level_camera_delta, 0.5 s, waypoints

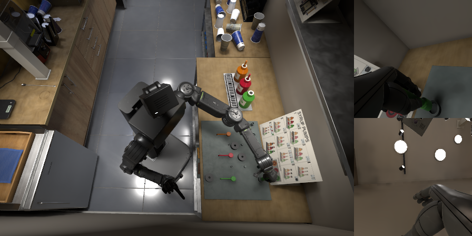R -7 903 39, 55 -57 -62, -45 -82 35, 81, tips 13 -10 103, 18 89 104, 3 90 105, -11 90 102, -24 88 86. L 526 1186 134, 0 100 0, -81 0 59, 3, tips 13 -31 105, 20 -45 105, 5 -48 106, -8 -34 51, -17 -33 46. Base. Camera 1275, -1 91 42, 100 1 0

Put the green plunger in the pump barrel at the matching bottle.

R500500500500499501500t500500500i500500500m500500500r500500500 L500495501499500500497t500486495i499504498m500509496r500499497l500499497 B500500500
